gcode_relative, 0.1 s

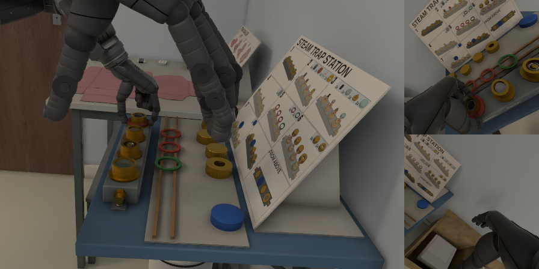R 473 -339 282, 0 0 -100, 100 0 0, 96, tips 15 -12 123, 21 106 124, 4 106 125, -13 107 122, -28 104 102. L 464 205 48, 0 0 -100, -100 3 0, 30, tips 15 -15 124, 15 -76 125, 7 -44 67, -10 -41 59, -22 -41 54. Base. Camera 478 -603 386, 15 90 -41, 99 -12 11

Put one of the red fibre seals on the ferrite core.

T2 G91 G1 X-0.3 Y0.7 Z0.1 A0.0 B0.0 C-0.5 S31.3
T2 M100 (index) -0.1 -2.3 0.1
